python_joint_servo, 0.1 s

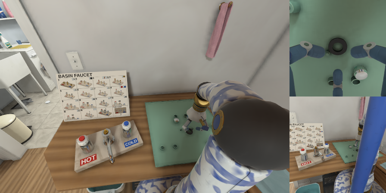R joints 66 2 38 118 -2 61 -82, 360 -170 50, 0 0 -100, 59 81 -1, 47, tips 0 -31 132, 27 16 132, -27 16 133. Torso joints 374. Base. Camera 25 139 570, 77 -11 -62, -14 -99 0
arm.servo_j([1.153, 0.036, 0.656, 2.059, -0.032, 1.056, -1.427])
arm.gripper.move(0.047)
arm.move_thumb(0.000, -0.031, 0.132)
arm.move_index(0.027, 0.016, 0.132)
arm.move_middle(-0.027, 0.016, 0.133)
torso.move(0.374)
base.move(0.000, 0.000, 0.000)

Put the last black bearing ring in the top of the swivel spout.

arm.servo_j([1.146, 0.054, 0.655, 2.082, -0.046, 1.018, -1.413])
arm.move_index(0.027, 0.016, 0.133)
arm.move_middle(-0.027, 0.015, 0.132)
